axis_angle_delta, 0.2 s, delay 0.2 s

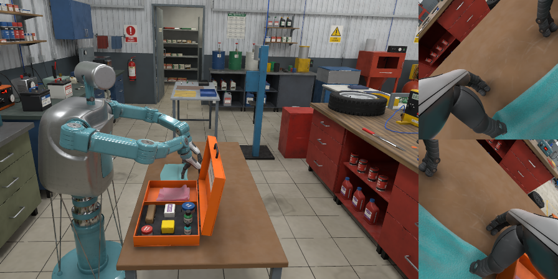R 570 15 826, -25 0 -97, 97 0 -25, 73, tips 15 4 124, 21 93 126, 4 92 126. L 570 217 826, -25 0 -97, -97 0 25, 73, tips 15 -4 124, 21 -93 126, 4 -91 126. Base. Camera 563 -1435 1580, 7 94 -34, 100 -6 3

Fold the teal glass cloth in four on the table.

right position: 1.4 0.1 3.4; rotation: 0.02 -0.80 0.60 2.9; gripper: 7.2; thumb: 0.0 0.1 0.1; index: 0.0 -0.3 -0.1; middle: 0.0 -0.1 -0.1
left position: 1.2 -0.2 3.7; rotation: -0.10 -0.80 -0.59 3.0; gripper: 7.1; thumb: 0.0 0.0 0.0; index: 0.0 0.3 0.0; middle: 0.0 0.1 0.0
base: 0.0 0.0 0.0
